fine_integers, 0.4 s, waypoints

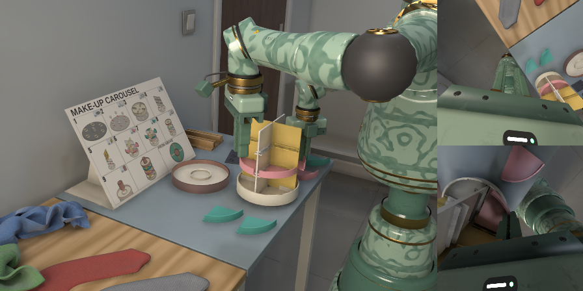R 305 -40 895, 0 -1 -100, -76 -65 0, 4. L 330 400 1083, 0 -1 -100, 63 -78 0, 18. Base. Camera 33 1161 1440, 38 -84 -40, -90 -43 3
30492,-3965,89479,28434,-13192,110,359,32974,39957,108281,29593,10402,-83,1759,0,0,0

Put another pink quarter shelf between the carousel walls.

31640,-3005,89297,28454,-13218,117,43,32977,39945,108309,29594,10400,-83,1758,5,10,-1
